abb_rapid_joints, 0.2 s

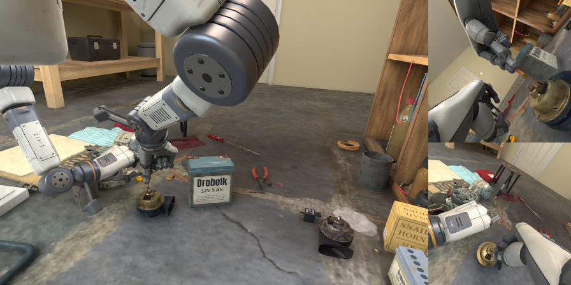R joints 46 17 -115 95 5 -35 72, 230 97 118, -16 11 -98, 57 82 0, 0, tips 16 41 126, 17 53 126, 6 44 69, -10 41 61, -21 40 55. L joints -22 10 -43 54 -111 -82 128, 230 205 86, 60 51 -61, -70 -2 -71, 11, tips 17 -29 107, 18 -65 108, 6 -44 74, -10 -41 66, -21 -39 60. Torso joints 21. Camera 116 -474 441, 43 83 -37, 89 -44 4
T_ROB_R: MoveAbsJ [46.0,16.7,-115.2,94.9,5.3,-35.2,71.9], vmax, fine, tool0;
T_ROB_R: g_MoveTo 0.0;
T_ROB_R: Set_thumb [15.8,40.8,125.5];
T_ROB_R: Set_index [17.1,53.3,126.2];
T_ROB_R: Set_middle [6.3,43.6,68.9];
T_ROB_R: Set_ring [-9.8,40.8,61.1];
T_ROB_R: Set_little [-20.9,40.0,55.3];
T_ROB_L: MoveAbsJ [-22.5,10.2,-42.8,54.2,-110.8,-82.3,128.0], vmax, fine, tool0;
T_ROB_L: g_MoveTo 10.5;
T_ROB_L: Set_thumb [17.1,-28.8,106.7];
T_ROB_L: Set_index [17.8,-65.1,108.1];
T_ROB_L: Set_middle [6.1,-43.5,74.0];
T_ROB_L: Set_ring [-9.9,-40.5,66.1];
T_ROB_L: Set_little [-21.0,-39.3,59.7];
Set_torso [20.7];

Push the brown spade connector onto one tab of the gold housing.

T_ROB_R: MoveAbsJ [44.7,16.9,-114.3,95.0,3.6,-36.8,72.6], vmax, fine, tool0;
T_ROB_R: Set_thumb [15.6,50.8,121.7];
T_ROB_R: Set_index [17.6,42.9,122.5];
T_ROB_R: Set_middle [6.3,43.6,69.0];
T_ROB_R: Set_ring [-9.9,41.1,60.9];
T_ROB_R: Set_little [-20.5,39.4,56.1];
T_ROB_L: MoveAbsJ [-22.7,10.4,-42.7,54.7,-110.7,-82.1,127.7], vmax, fine, tool0;
T_ROB_L: g_MoveTo 10.9;
T_ROB_L: Set_thumb [17.1,-28.7,106.7];
T_ROB_L: Set_index [18.6,-65.2,108.1];
T_ROB_L: Set_middle [6.2,-43.7,73.7];
T_ROB_L: Set_ring [-10.0,-39.9,66.1];
T_ROB_L: Set_little [-21.6,-39.4,59.0];
